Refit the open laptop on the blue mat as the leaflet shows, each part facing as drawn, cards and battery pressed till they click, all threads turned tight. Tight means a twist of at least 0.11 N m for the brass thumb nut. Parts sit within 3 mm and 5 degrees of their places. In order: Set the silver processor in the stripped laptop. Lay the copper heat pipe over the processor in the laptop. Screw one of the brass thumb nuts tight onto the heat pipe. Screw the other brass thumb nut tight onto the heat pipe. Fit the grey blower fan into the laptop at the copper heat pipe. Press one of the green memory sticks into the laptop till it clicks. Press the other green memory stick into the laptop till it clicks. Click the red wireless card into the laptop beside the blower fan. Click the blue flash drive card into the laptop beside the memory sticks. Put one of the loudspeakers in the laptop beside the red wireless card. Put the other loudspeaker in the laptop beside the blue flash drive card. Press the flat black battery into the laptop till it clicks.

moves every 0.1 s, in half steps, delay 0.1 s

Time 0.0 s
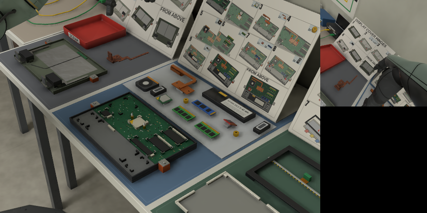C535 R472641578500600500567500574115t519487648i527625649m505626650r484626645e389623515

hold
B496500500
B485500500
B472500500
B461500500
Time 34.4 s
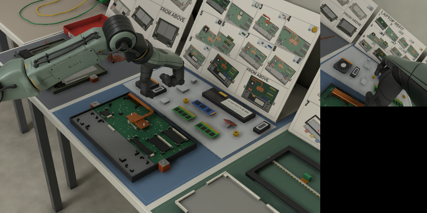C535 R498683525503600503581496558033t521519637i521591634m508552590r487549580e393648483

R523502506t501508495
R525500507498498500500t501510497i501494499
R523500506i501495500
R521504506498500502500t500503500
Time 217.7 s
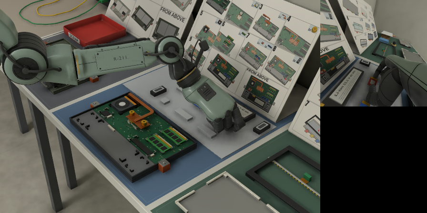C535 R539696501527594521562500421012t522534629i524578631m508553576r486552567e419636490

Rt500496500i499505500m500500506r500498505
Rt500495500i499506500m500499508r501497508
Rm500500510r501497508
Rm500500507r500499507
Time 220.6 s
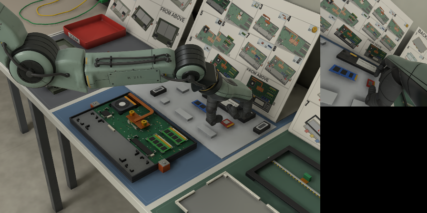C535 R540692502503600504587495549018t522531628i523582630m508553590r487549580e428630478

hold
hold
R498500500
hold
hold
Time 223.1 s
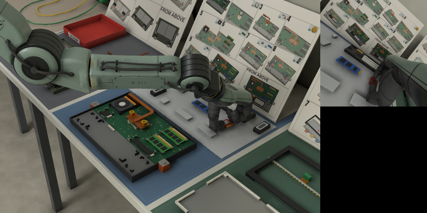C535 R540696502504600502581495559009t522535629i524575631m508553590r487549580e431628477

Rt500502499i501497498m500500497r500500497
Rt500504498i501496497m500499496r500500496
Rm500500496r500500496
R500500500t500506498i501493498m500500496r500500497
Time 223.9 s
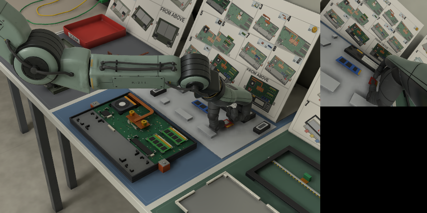C535 R540696502504600502581495559009t523536629i524574631m508553581r487549573e431628477

R496480501
R487462502m500501497r500501497
R464462505
R441470509
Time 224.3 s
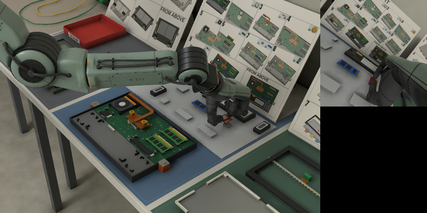C535 R538691502505600502581495559009t523536629i524574631m508553577r487550569e429630477

R422482512t500505498i501493496m500501499r500501499
R408490515
R399498518502498502500
R395502517
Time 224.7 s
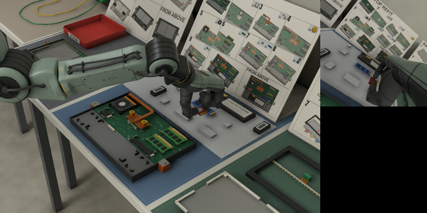C535 R520687504505600502581495559009t523536629i524574631m508554576r487552568e413640478

R395502517
R395502517500498502500
R397502519
R395502519
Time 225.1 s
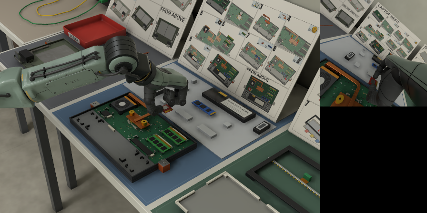C535 R497687508505600502580494560010t523536629i524574631m508554576r487552568e391648478

R397502517
R395502517502498502500
R397504517
R403506516
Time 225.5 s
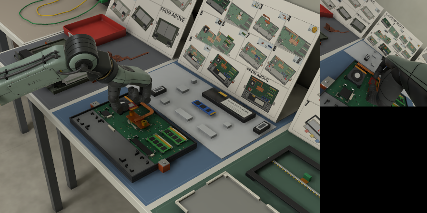C535 R474687511505600503580494560010t523536629i524574631m508554576r487552568e370652477

R420514513500498502500
R448524508
R473524505
R489514502
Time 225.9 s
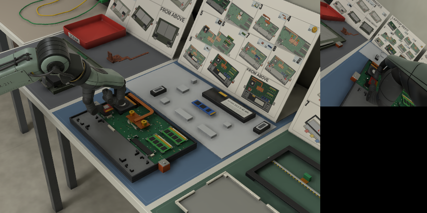C535 R459691513505600502579495561010t523536629i524574631m508554576r487552568e353651475

hold
hold
hold
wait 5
R502502500500494500500
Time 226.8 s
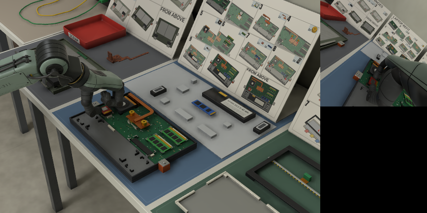C535 R458692514504600503579495561010t523536629i524574631m508554576r487552568e351651474

R504504503500490498500
R502506502
R500508500500498500500
R500506500
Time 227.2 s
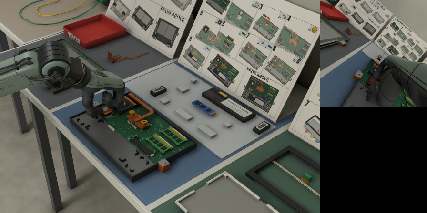C535 R458693514505600503576495564010t523536629i524574631m508554576r487552568e352651475

R500504500t499504498i501495497
Rt500501499i501498499
Rt500499500i500501500
hold
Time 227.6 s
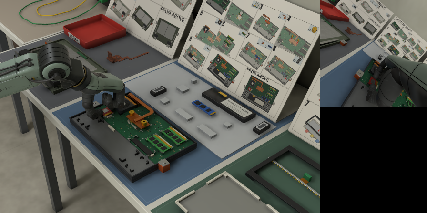C535 R458694514504600503576495565010t523536629i524574631m508554576r487552568e352651475

Rt500498500
Ri499502500
Rt500496501i499504500
Rt500497500i499506500
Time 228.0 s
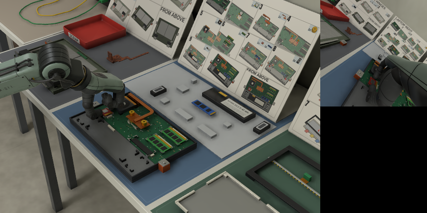C535 R458694514504600503576495565012t523534629i524575631m508554576r487552568e352651475

Ri499506500
Rt500500499
Rt500501500
R500496500
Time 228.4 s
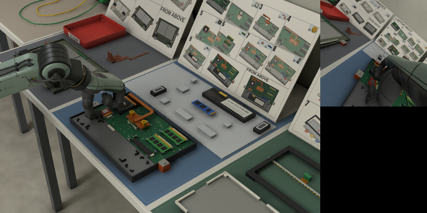C535 R458694514505600503576495565017t523531629i523580630m508554576r487552568e352651475

R502492500i499502501
R502492500
hold
Ri499501501
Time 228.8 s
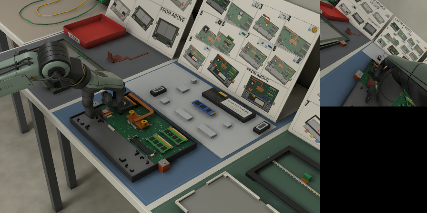C535 R458693514504600503576495565017t523532629i523581631m508554576r487552568e352651475

Rt500502500i500499501m500498514r500497512
Rt500505500i501495500
Ri501494500
Ri501494499
